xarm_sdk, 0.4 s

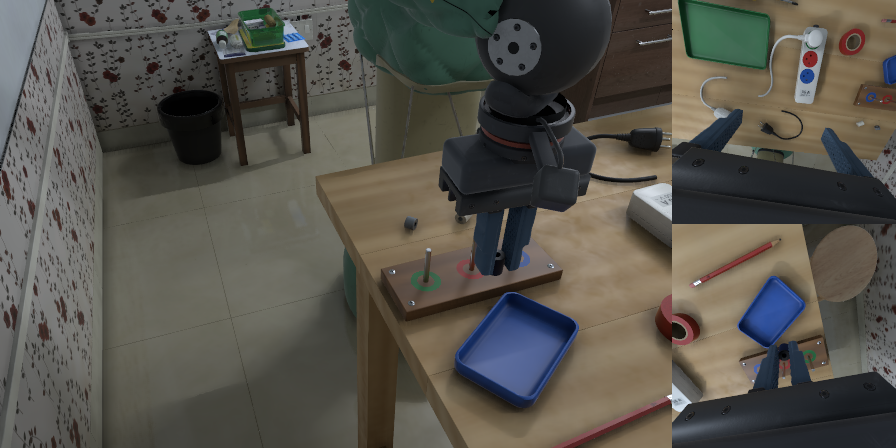R 830 -311 101, -1 0 -100, 0 -100 0, 15. L 705 45 252, 0 0 -100, 0 -100 0, 110. Camera 1182 -534 445, -78 16 -61, 22 97 -3
right.set_servo_cartesian([829.8, -310.6, 101.0, -179.8, 0.3, 0.0])
right.set_gripper_position(115)
left.set_servo_cartesian([705.3, 44.6, 252.1, -179.8, 0.2, 0.0])
left.set_gripper_position(850)

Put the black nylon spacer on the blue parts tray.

right.set_servo_cartesian([862.9, -292.3, 54.9, -179.7, -0.2, 0.1])
right.set_gripper_position(0)
left.set_servo_cartesian([704.3, 45.3, 252.9, -179.9, 0.0, 0.1])
